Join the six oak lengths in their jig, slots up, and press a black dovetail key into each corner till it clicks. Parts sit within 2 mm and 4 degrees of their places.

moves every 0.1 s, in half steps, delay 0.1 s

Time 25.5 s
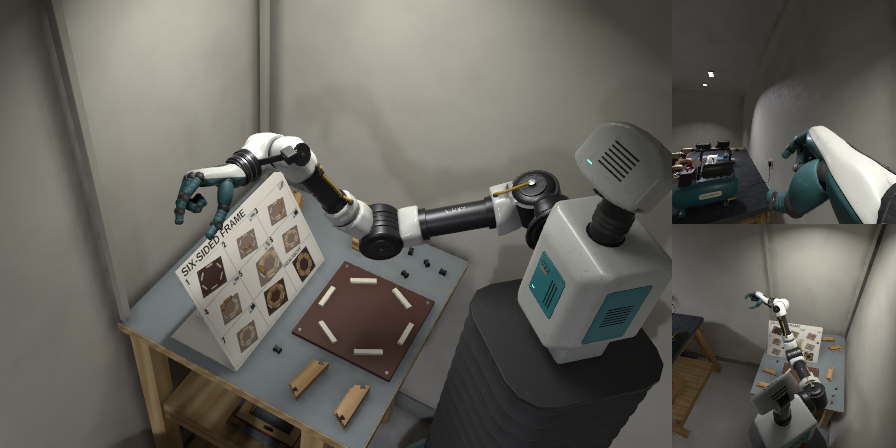C544 R454710461478547414429432481032t515515625i515580625m506544574r490541566l478539560e542756509

R518456389484484507500
R518456389484486507500
R520454390484488507500
R521456392484488507500
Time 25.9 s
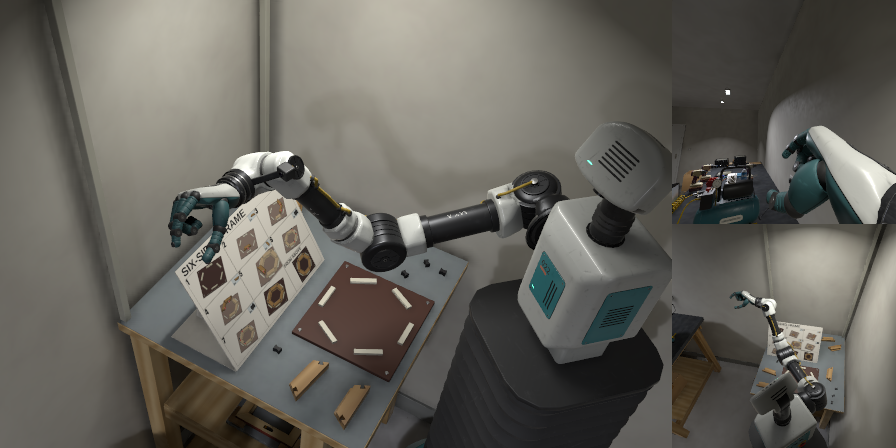C544 R456702440487537408434428480032t515515625i515580625m506544574r490541566l478539560e542751496

R520462410487490506500
R515474436491494502500
R511484467
hold
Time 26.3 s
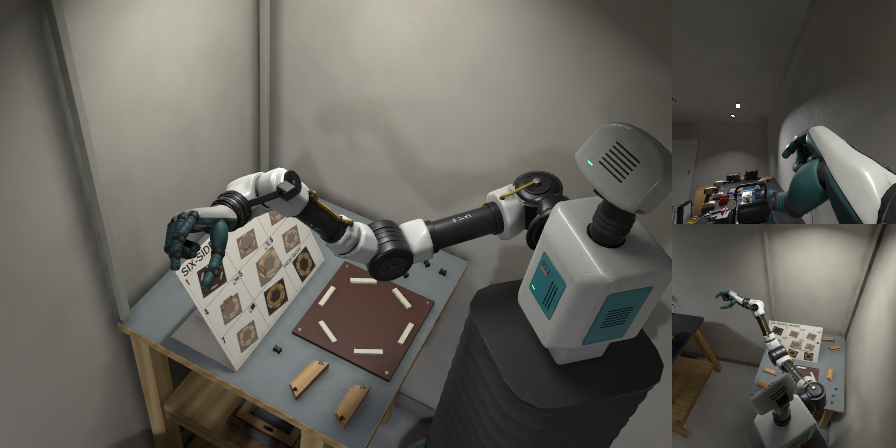C544 R459695422492528404438424482032t515515625i515580625m506544574r490541566l478539560e543745486

hold
hold
hold
hold
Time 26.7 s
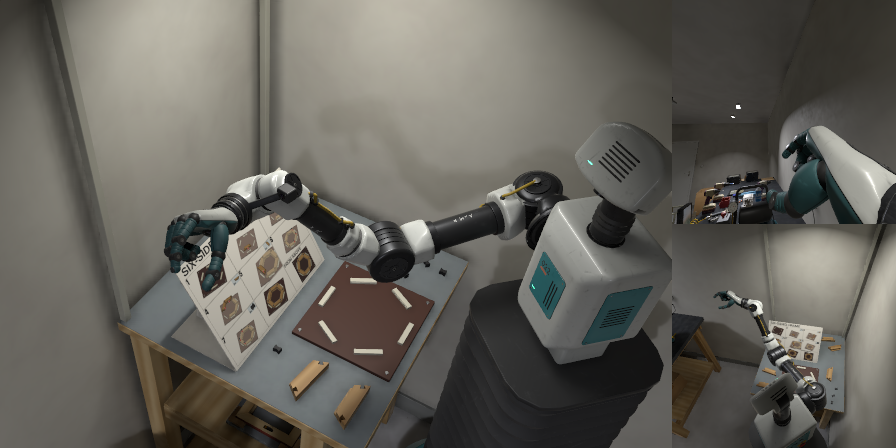C544 R460694421492528404438424483032t515515625i515580625m506544574r490541566l478539560e543745485

hold
R505498497
R507498497
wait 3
B498497497
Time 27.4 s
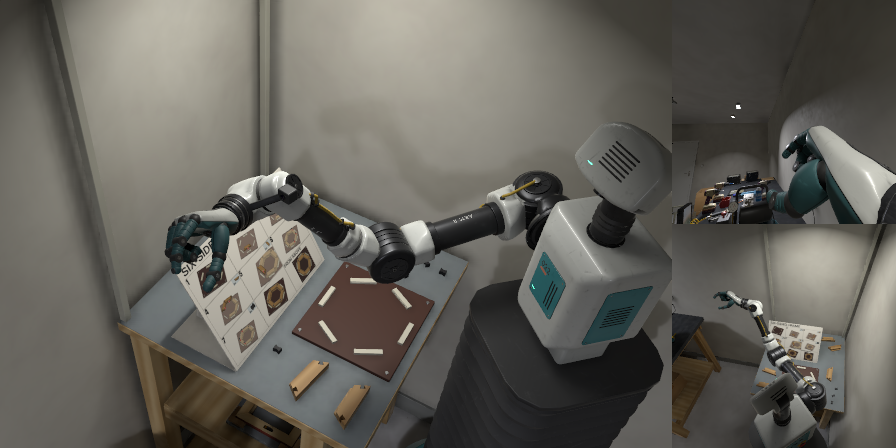C544 R460694421492528404438424483032t515515625i515580625m506544574r490541566l478539560e543745485

B493490488
B487482477
B484478471
B485479473
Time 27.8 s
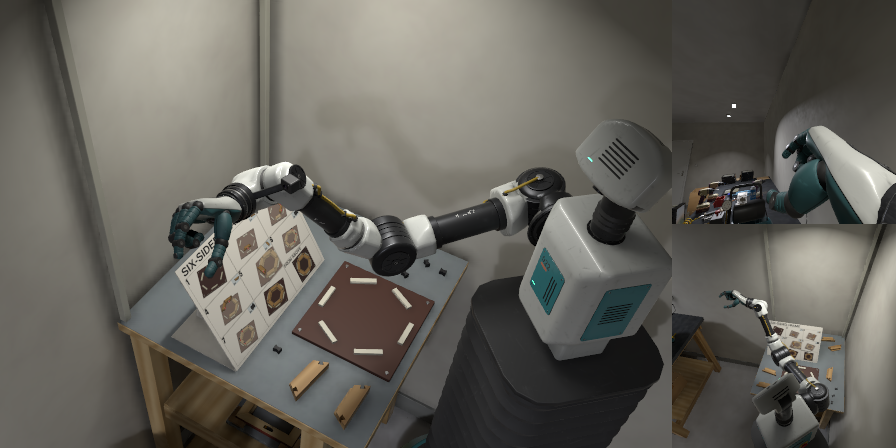C544 R460695432488528405437424485032t515515625i515580625m506544574r490541566l478539560e545746492

B490485481
hold
hold
hold
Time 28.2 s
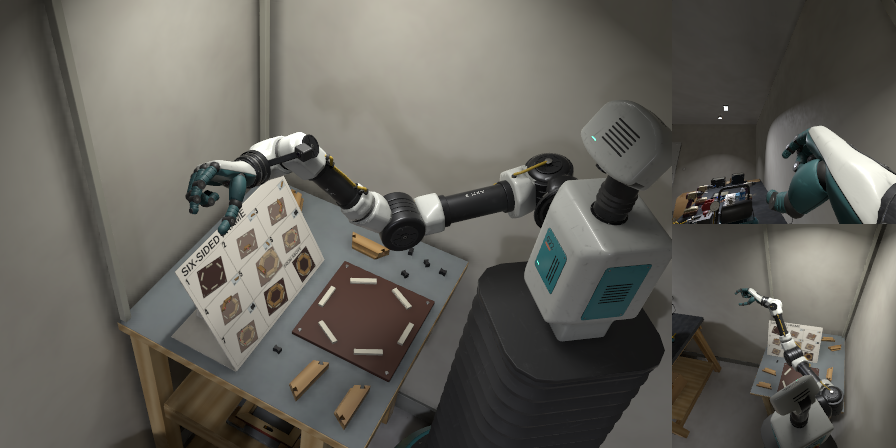C544 R462694450483527405437423489032t515515625i515580625m506544574r490541566l478539560e549745504

hold
hold
hold
hold
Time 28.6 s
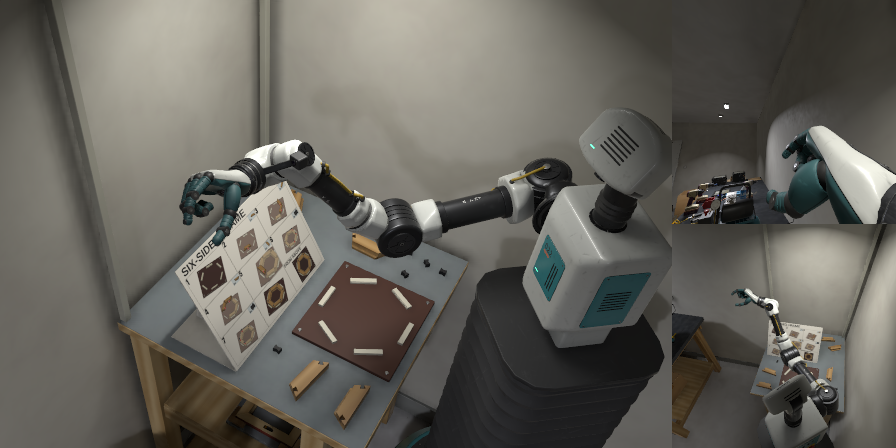C544 R460694447484528405436424488032t515515625i515580625m506544574r490541566l478539560e549745504

hold
hold
hold
hold
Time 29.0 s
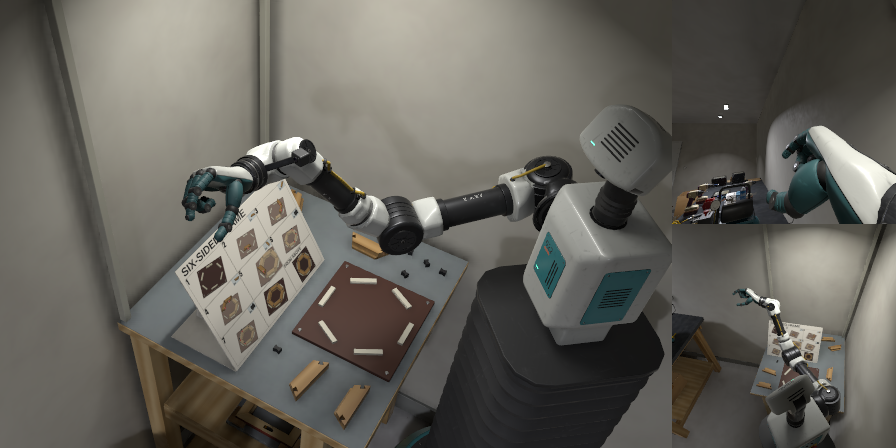C544 R461694447484528405436424488032t515515625i515580625m506544574r490541566l478539560e549745504

R504498501
R505504503e499508504
R504516501e500518502
R503530496e498532500
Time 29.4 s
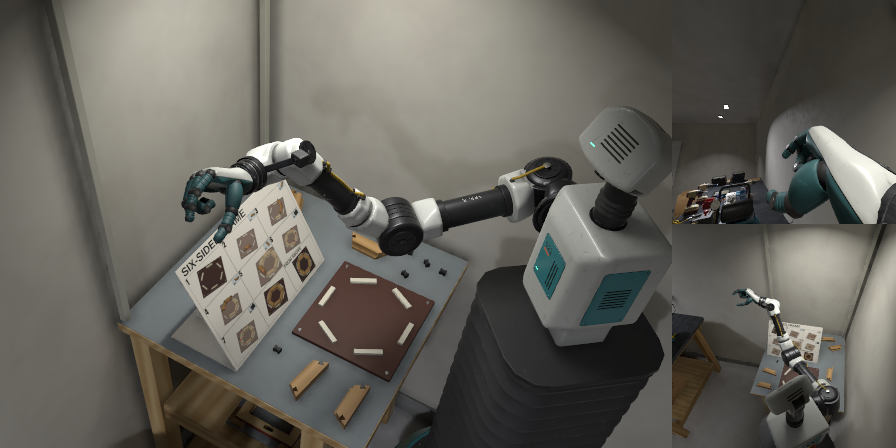C544 R461695448484528405437424489032t515515625i515580625m506544574r490541566l478539560e549746504

R503540495e498542500
R503548495e498552500
R503556496e500558502
R502556498e498558502
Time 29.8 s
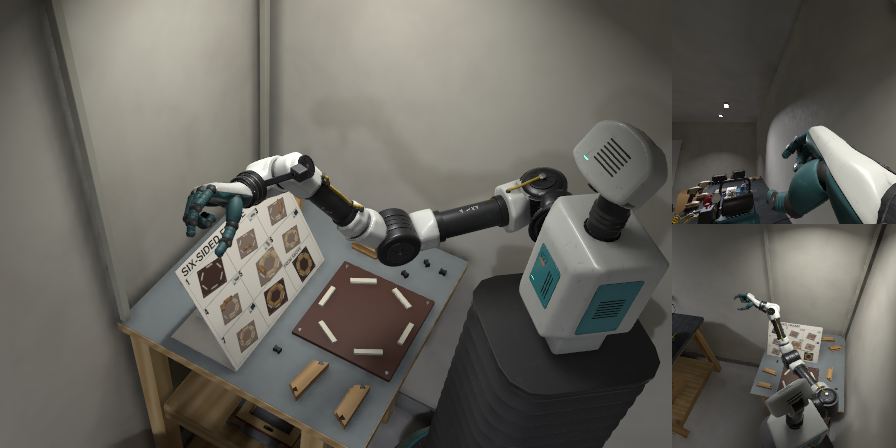C544 R461704447484528405436424488032t515515625i515580625m506544574r490541566l478539560e549753504

R504548499e498554502
R504542499e496548501
R504540499e496546501
R503540496e496546501
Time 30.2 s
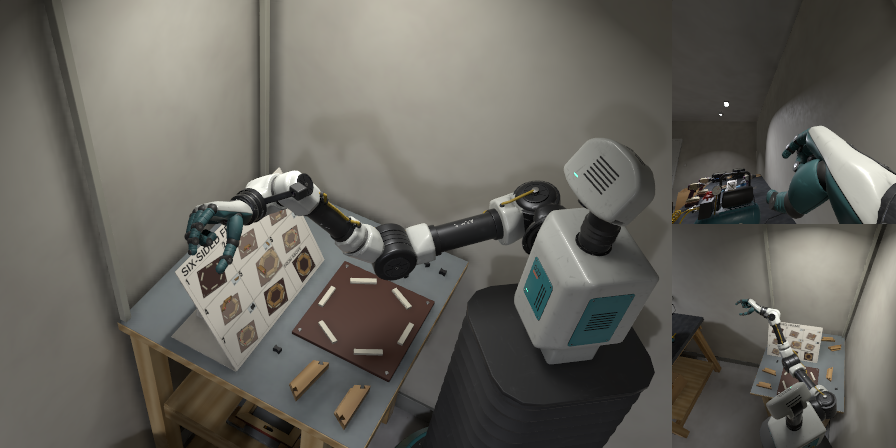C544 R460714447484528405436424489032t515515625i515580625m506544574r490541566l478539560e549765504

R503538496e494546499
R503542496e494550499
R502542498e494550501
R502542498e494550501
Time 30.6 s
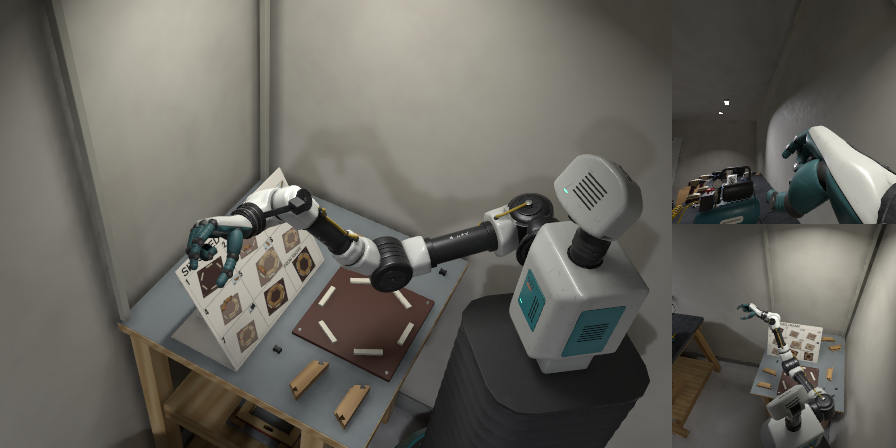C544 R460723447484528405436424488032t515515625i515580625m506544574r490541566l478539560e548774504

R504540499e494550499
R504538499500500498500e494550499
R505540497e492550498
R503542496e492552498
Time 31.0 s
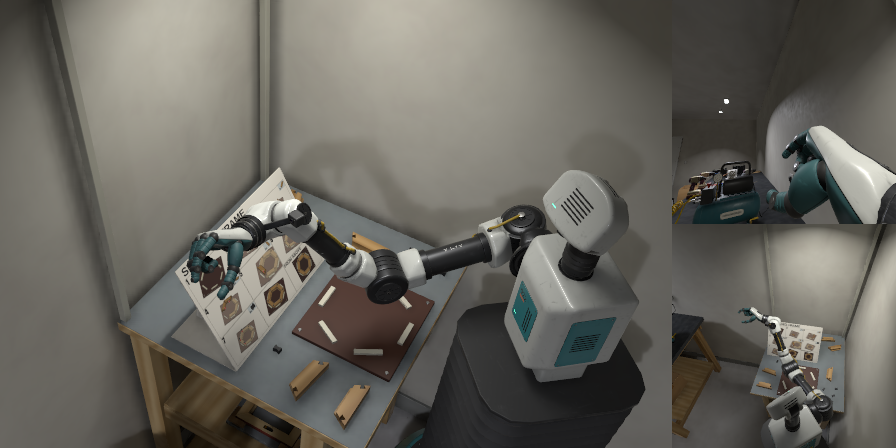C544 R460731447484528405436424488032t515515625i515580625m506544574r490541566l478539560e547784503

R503544496e492554498
R502542498e492554500
R504542499e492554498
R504538499e490554498
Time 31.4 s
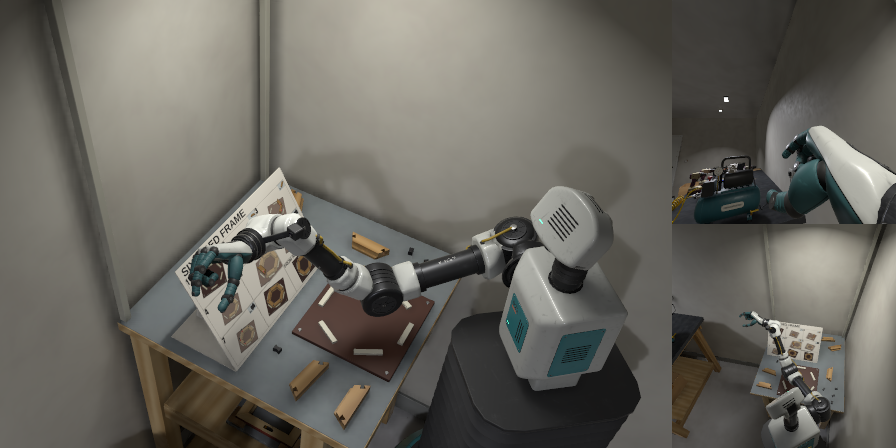C544 R460741447484528405436424488032t515515625i515580625m506544574r490541566l478539560e546795503

R505536497500500502500e488554498
R507530497e486552497
R507520497e488540498
R506506499
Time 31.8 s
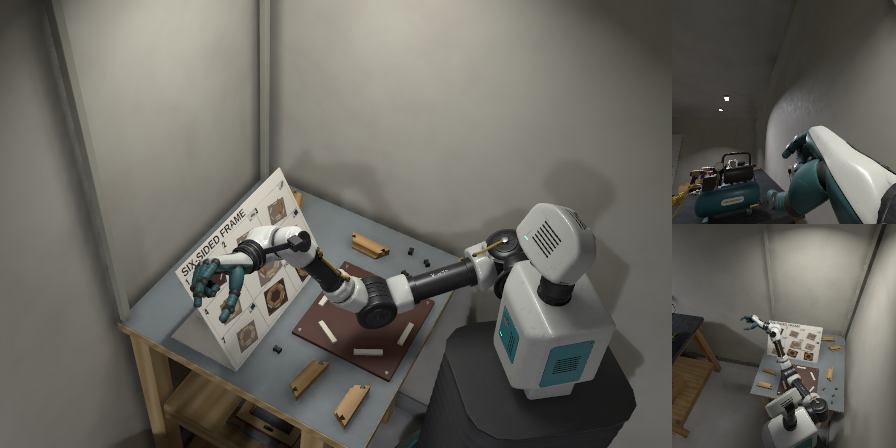C544 R460748447484528405436424489032t515515625i515580625m506544574r490541566l478539560e544806502

R506496499
hold
hold
hold
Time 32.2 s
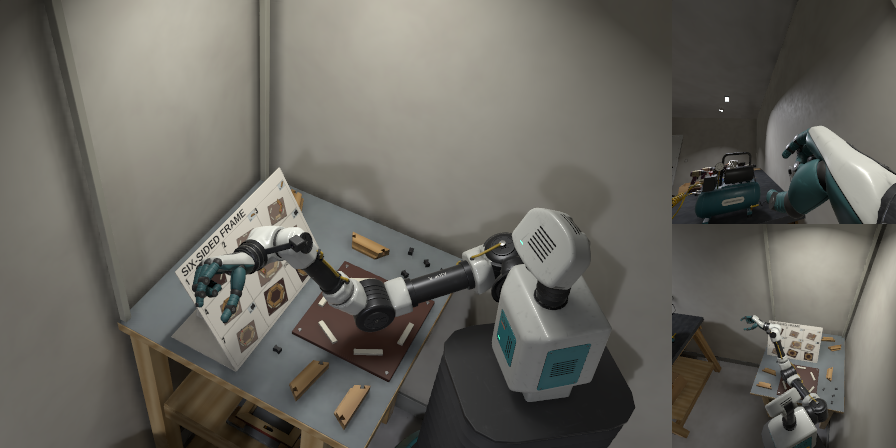C544 R461748447484528405436424489032t515515625i515580625m506544574r490541566l478539560e543808501

hold
R498500522506504501500
R497500548512508500500
R491500584520514500500
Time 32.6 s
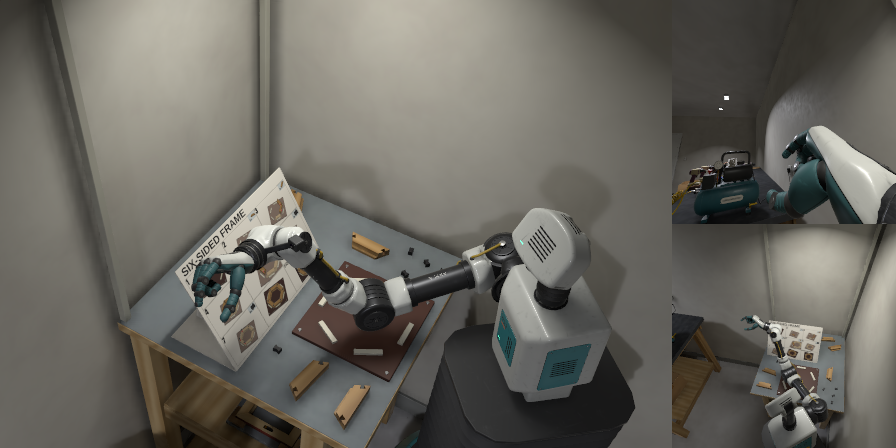C544 R460749450482530406436424488032t515515625i515580625m506544574r490541566l478539560e543808502

R490500602527518499500
R488500614529522500500
R490502612529522498500
R492504613527522497500
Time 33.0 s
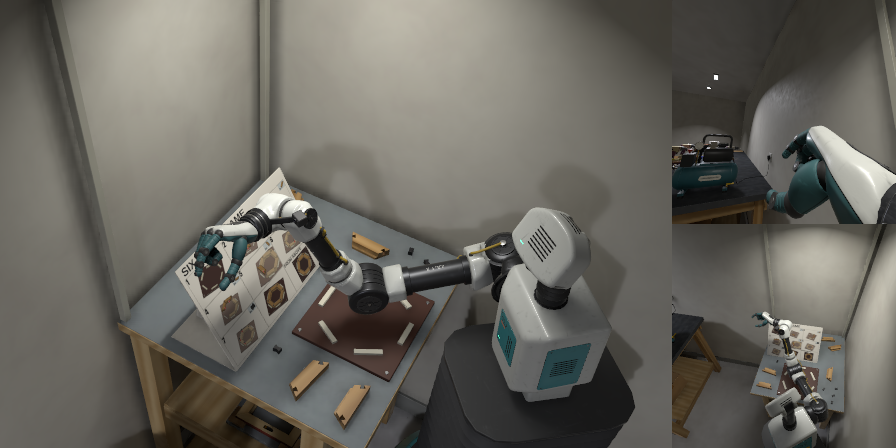C544 R458750467473543414435426484032t515515625i515580625m506544574r490541566l478539560e541807513

R494502613527522497500
R494502613527522497500
R494502613527524497500
R494504613525524497500
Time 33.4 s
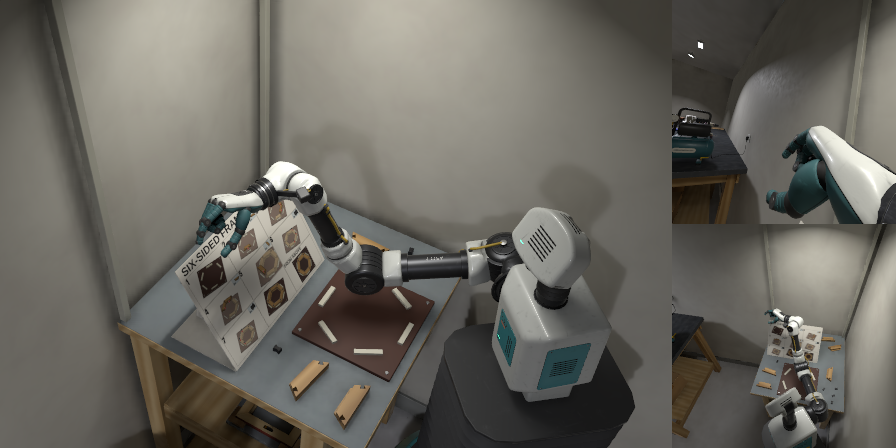C544 R455752493461559430430431481032t515515625i515580625m506544574r490541566l478539560e540804525

R496504613523524496500
R496504611523524498500
R496506613522524500500
R496508611520522500500
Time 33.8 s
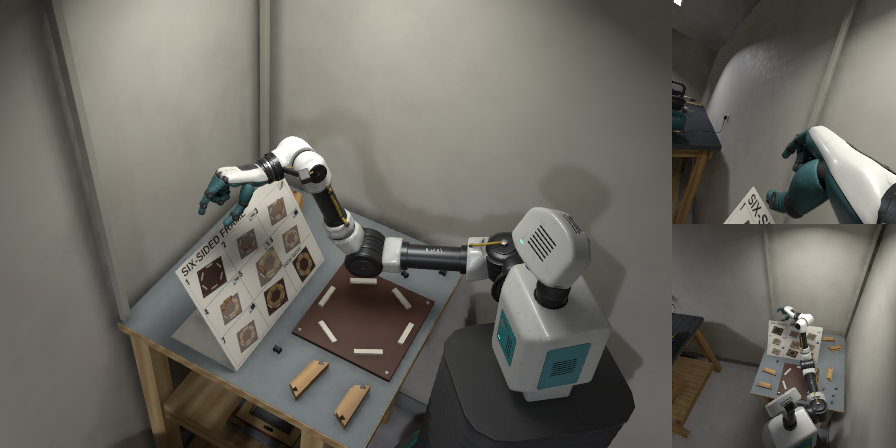C544 R454753516452570447426435483032t515515625i515580625m506544574r490541566l478539560e540801536

R496508613520522500500
R498508612520522500500
R500510612522522500500
R500514612520520500500
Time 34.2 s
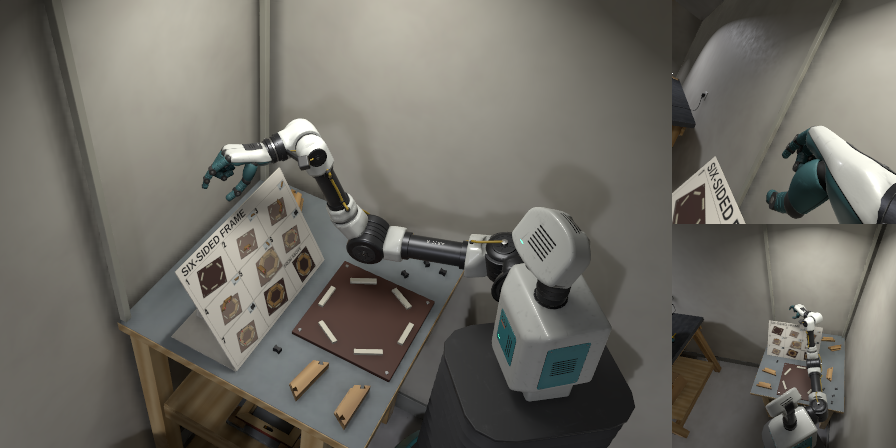C544 R452756539445576464423438485032t515515625i515580625m506544574r490541566l478539560e542799546

R500516610521518498500
R502520613521518498500
R505520609519516498500
R509526610517514495500
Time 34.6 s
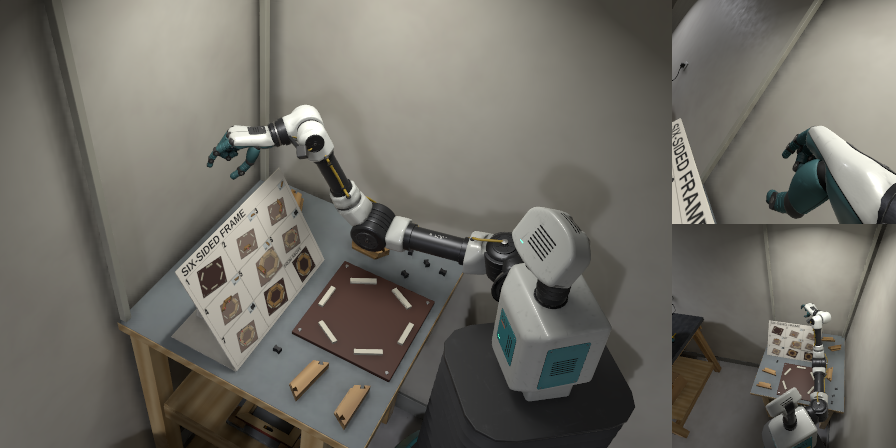C544 R452760562443580482421440486032t515515625i515580625m506544574r490541566l478539560e545797554

R509530608518512493500
R511536608516512493500
R513540607516510493500
R518544604512510490500
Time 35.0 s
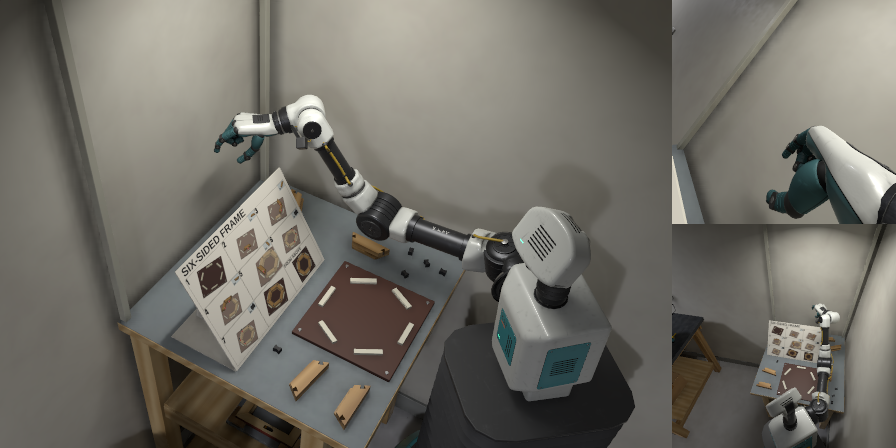C544 R454767584446584495417445487032t515515625i515580625m506544574r490541566l478539560e549795563

R522548602511508488500
R528552595507508485500
R533556588504508482500
R537558569496512477500
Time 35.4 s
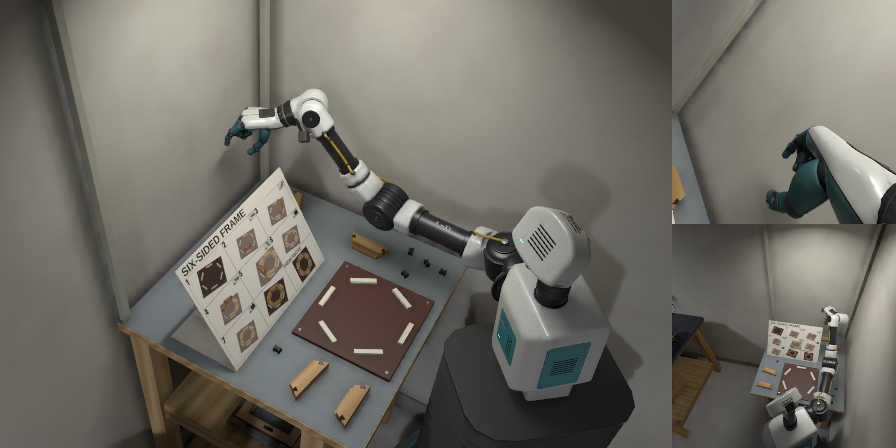C544 R458777604453588503412454488032t515515625i515580625m506544574r490541566l478539560e554793570

R538554542489514471500
R531542510482518470500
R522526490479522473500
R511518484476524477500
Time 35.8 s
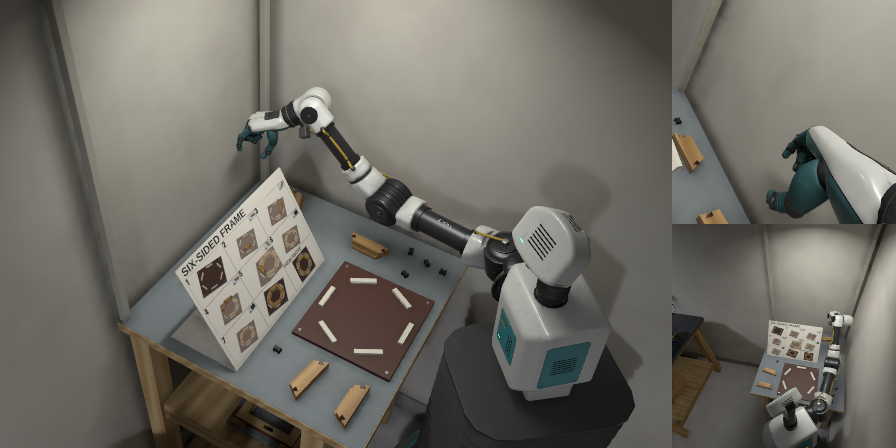C544 R465788611469595498405469500032t515515625i515580625m506544574r490541566l478539560e556791572

R506518489473524480500
R501526496469522484500
R499534496466520485500
R498540489464516487500
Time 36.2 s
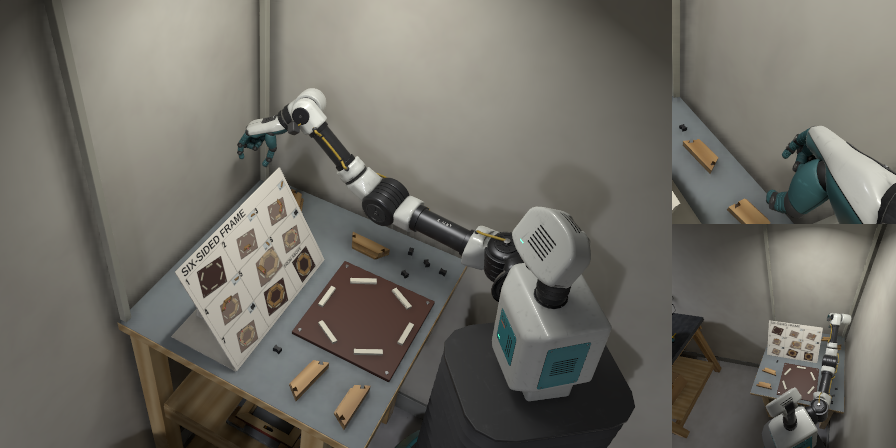C544 R465793609480597483403484519032t515515625i515580625m506544574r490541566l478539560e553788569

R500542482464512487500
R501542474464508487500
R505542466462506486500
R507542463462506486500
